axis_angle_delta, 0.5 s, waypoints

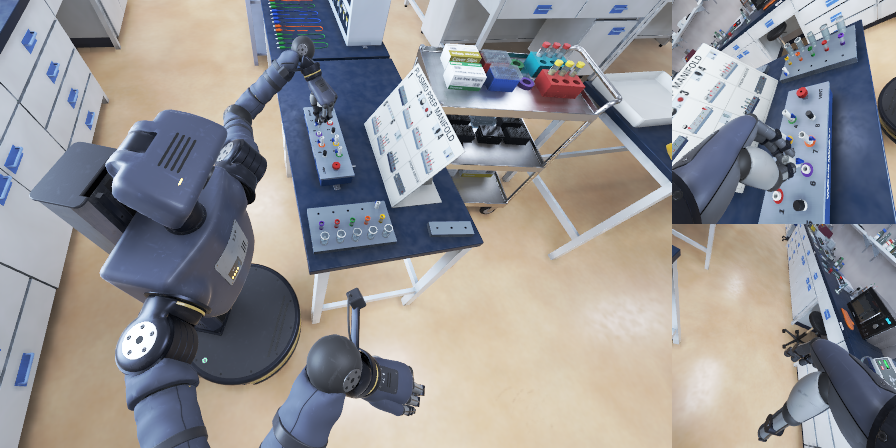R 484 -200 1035, 0 0 -100, 100 0 0, 96, tips 15 -12 123, 21 106 124, 4 106 125, -13 107 122, -28 104 102. L 211 590 924, 0 -1 -100, -84 55 0, 3, tips 16 -35 124, 23 -55 126, 6 -52 126, -10 -43 56, -22 -42 51. Base. Camera 349 -263 1663, -1 51 -86, 98 17 9

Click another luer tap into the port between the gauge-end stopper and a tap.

right position: 0.0 0.0 0.0
left position: -0.1 0.3 -1.0; rotation: 0.96 0.26 0.12 0.4; gripper: 0.0; thumb: -0.1 -0.9 -0.3; index: -0.1 0.6 -0.2; middle: 0.0 0.5 -0.3; ring: -0.1 0.0 0.1; little: 0.1 0.1 0.1
base: 0.0 0.0 -0.1
